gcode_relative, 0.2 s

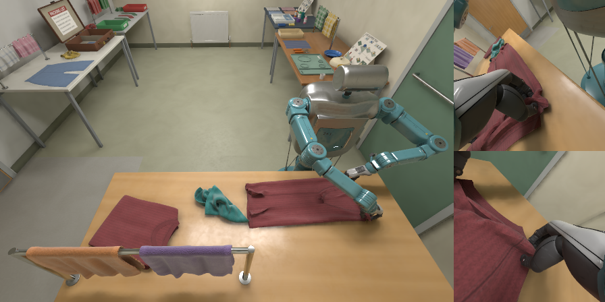R 571 72 816, 0 0 -100, -4 100 0, 17, tips 16 35 122, 21 65 124, 4 70 124. L 359 69 816, 0 -1 -100, -4 100 -1, 13, tips 17 -37 121, 21 -62 123, 4 -67 123. Base. Camera 1057 -617 1793, -70 -1 -72, 0 100 -1

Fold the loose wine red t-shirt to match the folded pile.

T1 G91 G1 X0.0 Y-1.7 Z-0.8 A0.0 B0.0 C0.0 S0.0
T1 M100 (thumb) 0.6 1.8 -0.6
T1 M100 (index) 0.0 -2.1 -0.5
T1 M100 (middle) 0.0 -2.0 -0.5
T2 G91 G1 X0.2 Y-1.8 Z-0.5 A0.0 B0.0 C0.0 S0.0
T2 M100 (thumb) -0.2 -3.0 -0.1
T2 M100 (index) 0.0 2.3 -0.3
T2 M100 (middle) 0.0 1.1 -0.2
